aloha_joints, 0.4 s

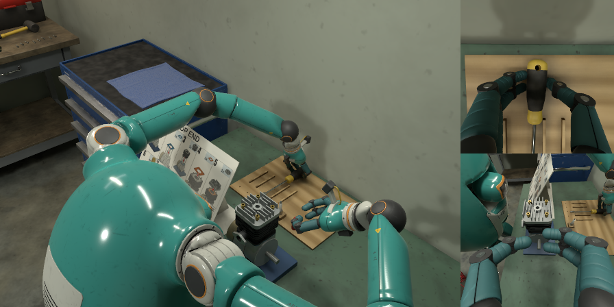R joints 3 97 26 122 -28 68 -155, 320 -217 287, -7 83 -56, 100 7 -1, 16, tips 0 -17 129, 12 16 130, -12 16 131. L joints 109 31 -110 57 -84 49 -40, 695 88 34, 38 -1 -92, -4 -100 -1, 28, tips 0 22 146, 12 -23 147, -12 -24 147. Torso joints 445. Base. Camera -285 -659 1017, 52 61 -60, 76 -65 0
[1.908, 0.535, -1.915, 0.989, -1.465, 0.847, -0.691, 0.23, 0.000, 0.022, 0.146, 0.012, -0.023, 0.147, -0.012, -0.024, 0.147, 0.055, 1.697, 0.448, 2.129, -0.497, 1.191, -2.711, 0.12, 0.000, -0.017, 0.129, 0.012, 0.016, 0.130, -0.012, 0.016, 0.131, 0.445, 0.000, 0.000, 0.000]

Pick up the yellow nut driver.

[1.985, 0.579, -1.868, 1.025, -1.385, 0.984, -0.739, 0.11, 0.000, 0.016, 0.144, 0.012, -0.017, 0.146, -0.012, -0.022, 0.147, 0.055, 1.697, 0.446, 2.129, -0.497, 1.190, -2.712, 0.12, 0.000, -0.018, 0.129, 0.012, 0.016, 0.130, -0.012, 0.016, 0.130, 0.445, 0.000, 0.000, 0.000]
